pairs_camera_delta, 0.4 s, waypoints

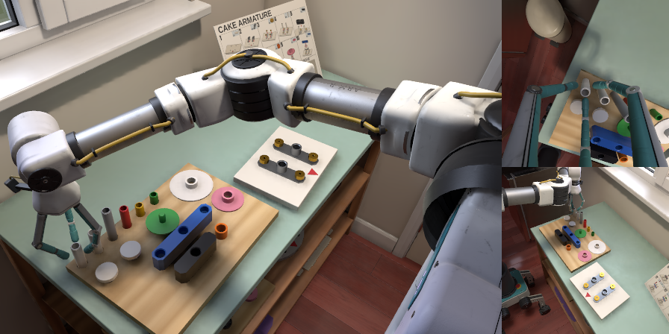R -369 169 872, -7 73 68, 62 -51 60, 34, tips 0 -24 200, 20 12 199, -20 12 199. Base. Camera 830, 7 -73 -69

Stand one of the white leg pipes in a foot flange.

position x=-2 y=+22 z=+21 rotation rx=+0.1 ry=-0.1 rz=+0.0 grip=+1 thumb thumb_x=+0 thumb_y=+0 thumb_z=+0 index index_x=+0 index_y=+0 index_z=+0 middle middle_x=+0 middle_y=+0 middle_z=+0
